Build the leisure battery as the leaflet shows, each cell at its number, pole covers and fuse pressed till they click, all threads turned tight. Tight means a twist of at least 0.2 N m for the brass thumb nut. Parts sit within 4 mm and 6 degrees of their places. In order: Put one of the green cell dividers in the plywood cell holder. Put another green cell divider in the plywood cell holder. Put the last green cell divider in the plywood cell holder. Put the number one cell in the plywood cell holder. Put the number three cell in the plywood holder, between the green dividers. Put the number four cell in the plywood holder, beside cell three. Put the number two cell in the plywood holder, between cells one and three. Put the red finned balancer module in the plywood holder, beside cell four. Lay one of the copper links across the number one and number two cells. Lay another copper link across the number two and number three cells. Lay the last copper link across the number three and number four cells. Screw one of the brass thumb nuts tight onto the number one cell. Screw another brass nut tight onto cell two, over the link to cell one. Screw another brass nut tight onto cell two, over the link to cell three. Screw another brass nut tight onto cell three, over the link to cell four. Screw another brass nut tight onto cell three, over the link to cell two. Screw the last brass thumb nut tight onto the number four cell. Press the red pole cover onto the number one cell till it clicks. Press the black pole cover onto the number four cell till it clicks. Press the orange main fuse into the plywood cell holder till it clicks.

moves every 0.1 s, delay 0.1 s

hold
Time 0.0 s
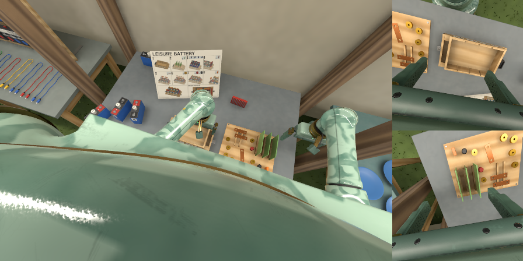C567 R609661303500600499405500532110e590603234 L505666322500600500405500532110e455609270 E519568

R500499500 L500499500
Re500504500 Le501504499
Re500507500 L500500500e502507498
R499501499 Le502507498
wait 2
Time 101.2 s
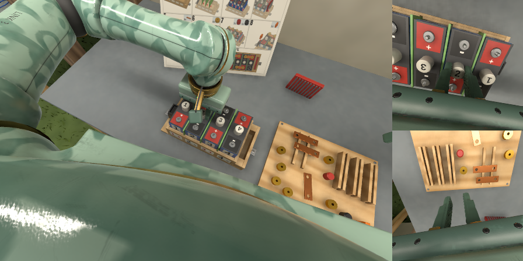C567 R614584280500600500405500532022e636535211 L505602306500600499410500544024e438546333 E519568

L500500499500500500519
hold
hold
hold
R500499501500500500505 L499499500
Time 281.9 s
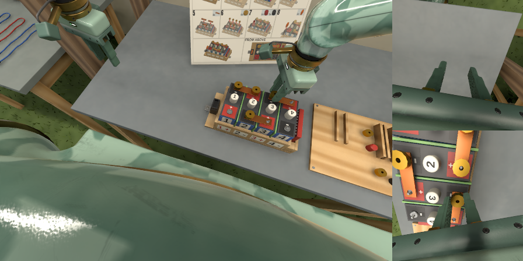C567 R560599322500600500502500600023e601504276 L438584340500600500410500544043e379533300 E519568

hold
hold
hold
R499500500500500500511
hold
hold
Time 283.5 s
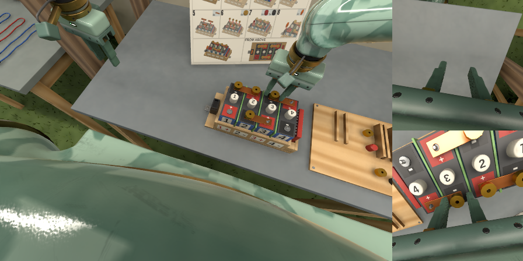C567 R560599322500600500407500536034e607515275 L438584340500600500410500544043e379533300 E519568

R500499499500444500500
R500499500500444500500
R500500500500444500500e505513498
R500500500500444500500
R500500499500443500500
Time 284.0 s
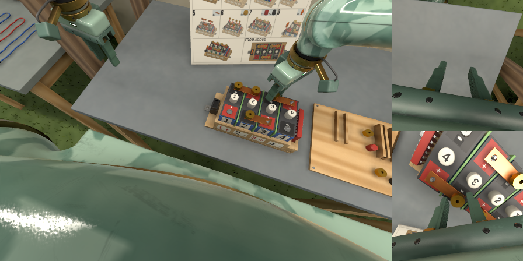C567 R560599322500600500422500438034e611523274 L438584340500600500410500544043e378533300 E519568

R500500499500443500500
R500500500500444500500
R500499500500444500500
R500500499500444500500
R500500499500445500500
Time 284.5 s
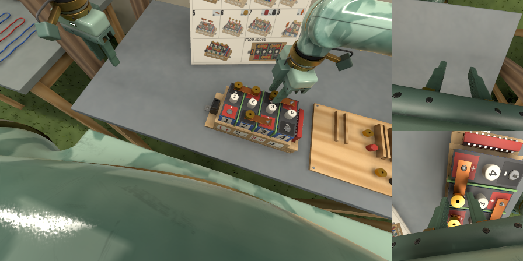C567 R560599322500600500515500401034e612531273 L438584340500600500410500544043e379533300 E519568

R500500500501444500500
R500499500501444500500
R500500499500444500500
R500500500500444500500
R500500500500444500500
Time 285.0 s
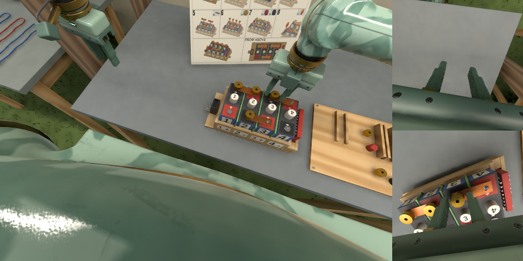C567 R560599322500600500593500462034e613538272 L438584340500600500410500544043e379533300 E519568

R500499500500444500500
R500499499500444500500
R500500499501450500500
R500500500501461500500
R500499500500475500466
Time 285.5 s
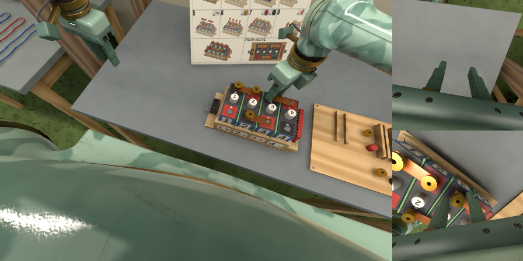C567 R560599321500600500583500555034e613545271 L438584340500600500410500544043e379533300 E519568

hold
R500500499500498500500
hold
R500500499500509500500
R500500500500524500500
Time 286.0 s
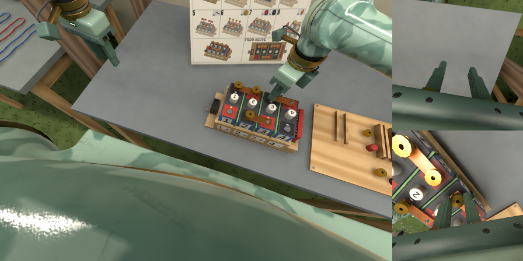C567 R560599321500600500575500567023e613547271 L438584340500600500410500544043e379533300 E519568

R500500500500539500500
R500500500500549500500
R500500500500554500500
R500500500500556500500
R500500500500556500500
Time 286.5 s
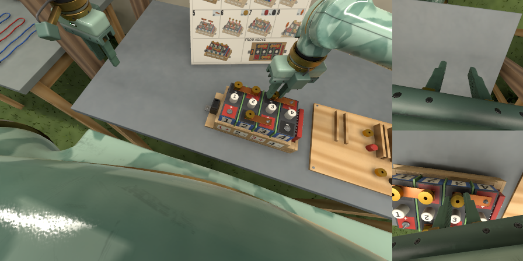C567 R560599322500600500600500491023e613542272 L438584340500600500410500544043e379533300 E519568

R500500500500555500500
R500500500500556500500
R500500500500556500500
R500500500500556500500
R500500500500555500500
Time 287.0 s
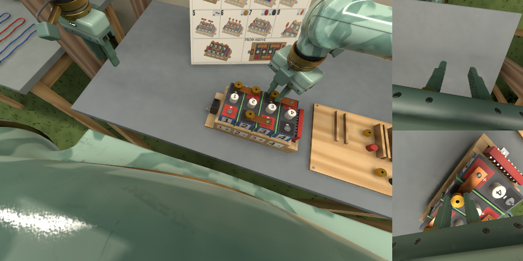C567 R560599322500600500544500410023e613535273 L438584340500600500410500544043e379533300 E519568

R500500500500555500500e497483502
R500500500500556500500
R500500499500556500500
R500500499500556500500
R500500499500555500500
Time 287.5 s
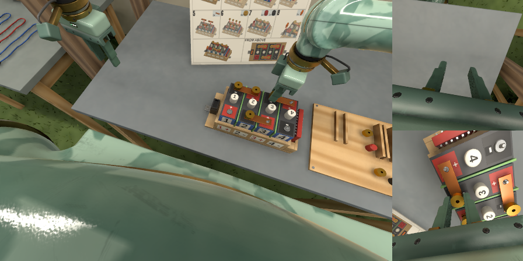C567 R560599322500600500445500416023e612527274 L438584340500600500410500544043e379533300 E519568

R500500499500556500500
R500500499500556500500
R500500499500556500500
R499500499500555500500
R499500499500556500500
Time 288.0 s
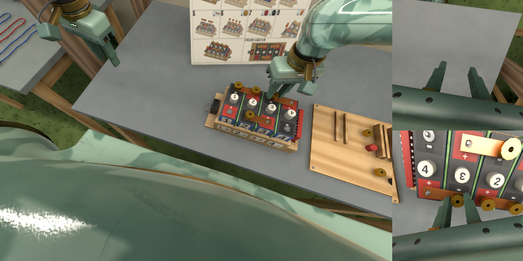C567 R560599322500600500400500505023e609519274 L438584340500600500410500544043e379533300 E519568

R499500499500556500500
R500500499500556500500e489482503
R499500499500556500500
R499500499500555500500
R499500499500549500500
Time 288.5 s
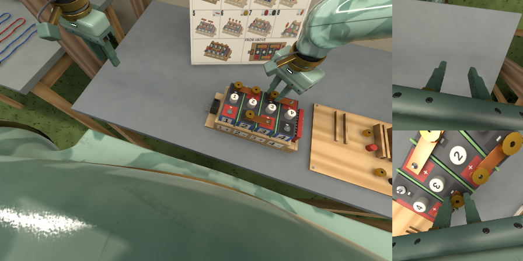C567 R560599322500600500453500588023e605510276 L438584340500600500410500544043e379533300 E519568

R499500500500538500500
R500500500500524500500
R500500500500511500500
hold
hold
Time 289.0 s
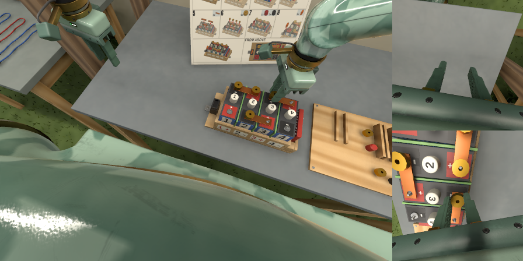C567 R560599322500600500502500600023e601505276 L438584340500600500410500544043e379533300 E519568

R499500500500499500511
hold
hold
hold
R501499499500497500500
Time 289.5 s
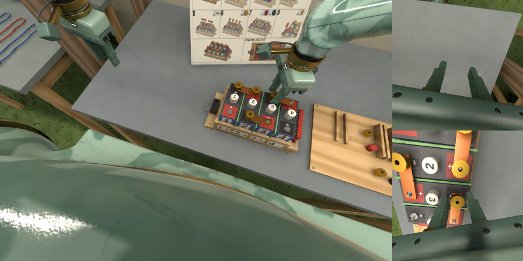C567 R560599322500600500501500600034e601505276 L438584340500600500410500544043e379533300 E519568

R500499499500484500500
R500500499500468500500
R500500500500454500500
R500500500500446500500
R500500500500443500500
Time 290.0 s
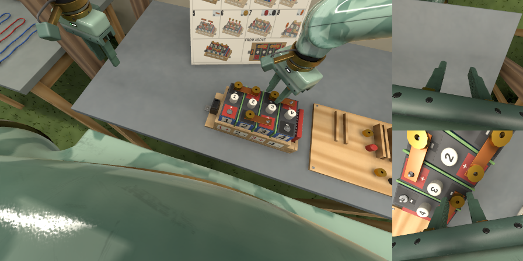C567 R560599322500600500450500587034e604509276 L438584340500600500410500544043e379533300 E519568

R500500499500443500500
R500500499500442500500
R500500499500442500500
R500499500500443500500
R500499500500443500500
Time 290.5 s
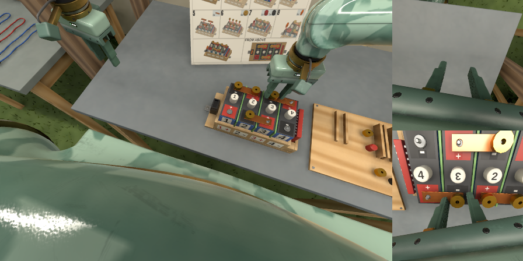C567 R560599322500600500400500498034e609519275 L438584340500600500410500544043e379533300 E519568

R500500500500443500500
R500500499500443500500
R500500499500442500500e504513498
R500500499500442500500
R500500500500443500500
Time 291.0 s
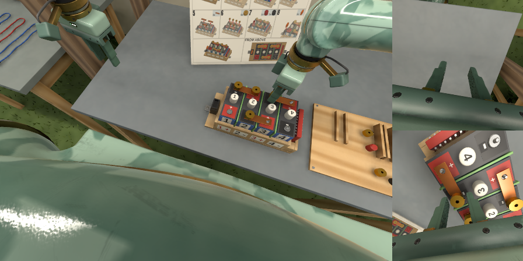C567 R560599322500600500454500411034e612527274 L438584340500600500410500544043e378533300 E519568

R500499500500443500500
R500499500500443500500
R500500499500444500500
R500500499500454500500
R500500500501467500466
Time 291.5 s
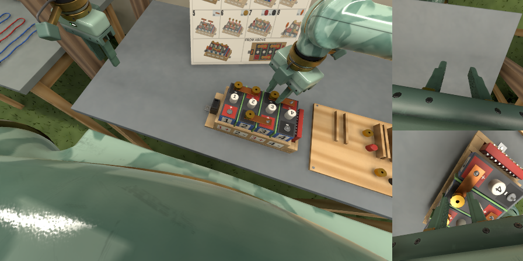C567 R560599322500600500552500415034e613534273 L438584340500600500410500544043e379533300 E519568

R500500500501482500500
hold
hold
R500500499500503500500
R500500499500517500500
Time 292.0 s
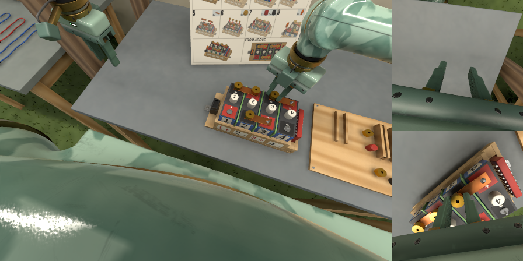C567 R560599322500600500570500429023e613537272 L438584340500600500410500544043e379533300 E519568

R500500499500534500500
R500500499500547500500
R500500499500555500500
R500500500500558500500
R500500500500559500500e497482502
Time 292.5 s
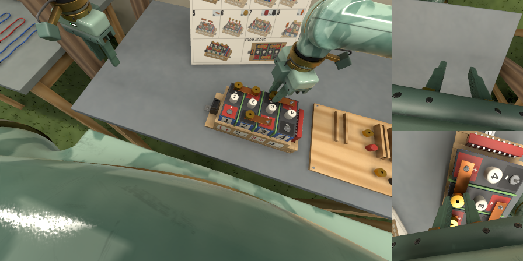C567 R560599322500600500501500400023e613532273 L438584340500600500410500544043e379533300 E519568

R500500500500559500500
R500500499500560500500
R500500499500559500500
R500500500500558500500
R500500500500559500500
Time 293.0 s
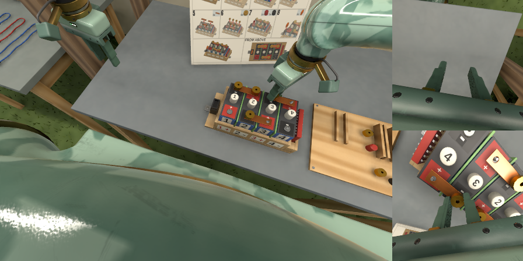C567 R560599322500600500412500453023e611523274 L438584340500600500410500544043e379533300 E519568

R500500500500559500500
R500500500500560500500
R500500500500559500500
R500500500500559500500
R500500500500559500500
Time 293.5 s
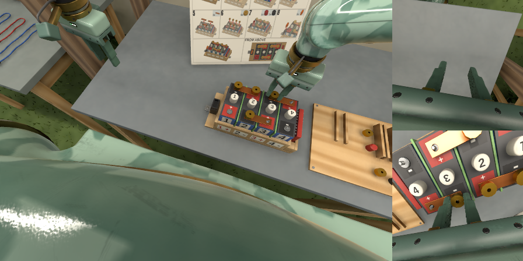C567 R560599322500600500418500557023e607515275 L438584340500600500410500544043e379533300 E519568

R500500500500560500500e486478503
R500500500500559500500
R499500500500549500500
R499499500500535500500
R500499500500519500500
